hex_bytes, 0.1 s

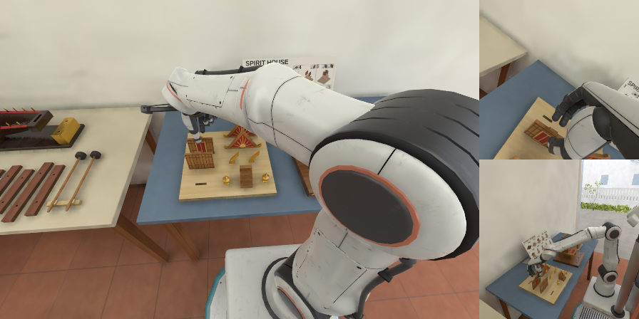R -153 500 529, 0 100 0, -8 0 100, 33, tips 21 40 176, 33 95 178, 9 94 177, -14 57 93, -30 55 84. Base. Head -4 51. Camera 615, 0 78 63, 100 0 0

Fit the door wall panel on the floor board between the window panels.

8017FE87A800800800C858038337F38007E27FA8067E77F98008017F17FE8007F2800800800800800
